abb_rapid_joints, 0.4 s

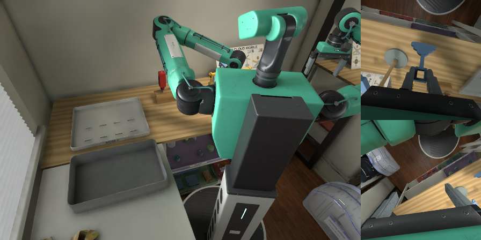R joints 133 71 -78 137 -39 112 -102, 260 -298 468, 0 -1 -100, 0 100 -1, 110. L joints 112 25 -100 136 92 -86 134, 379 75 267, 25 11 -96, -41 91 0, 27. Torso joints 640. Base. Camera -594 240 890, 75 5 -66, 9 -100 2
T_ROB_R: MoveAbsJ [132.9,71.4,-77.7,137.1,-38.8,112.5,-102.0], vmax, fine, tool0;
T_ROB_R: g_MoveTo 110.0;
T_ROB_L: MoveAbsJ [112.4,24.9,-100.3,136.4,91.9,-86.1,134.1], vmax, fine, tool0;
T_ROB_L: g_MoveTo 27.2;
Set_torso [640.3];
Set_base [0.0,0.0,0.0];

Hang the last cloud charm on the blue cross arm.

T_ROB_R: MoveAbsJ [132.9,71.3,-77.7,137.1,-38.9,112.3,-101.9], vmax, fine, tool0;
T_ROB_L: MoveAbsJ [115.2,5.4,-100.4,123.6,88.5,-91.4,140.4], vmax, fine, tool0;
T_ROB_L: g_MoveTo 0.4;
Set_base [0.1,0.1,0.0];
